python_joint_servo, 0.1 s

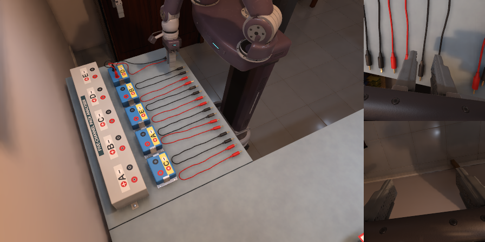R joints 43 50 4 90 0 37 -43, 398 -504 126, 0 0 -100, 0 100 0, 94. L joints -56 31 36 94 -26 29 -105, 292 -66 81, 11 22 -97, -8 -97 -23, 25. Torso joints 792. Base. Camera 613 705 870, -24 -49 -84, -90 44 0
right.servo_j([0.748, 0.865, 0.064, 1.562, -0.001, 0.651, -0.747])
right.gripper.move(0.094)
left.servo_j([-0.973, 0.544, 0.621, 1.634, -0.459, 0.508, -1.841])
left.gripper.move(0.025)
torso.move(0.792)
base.move(0.000, 0.000, 0.000)

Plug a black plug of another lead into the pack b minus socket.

left.servo_j([-0.896, 0.574, 0.587, 1.711, -0.081, 0.448, -2.229])
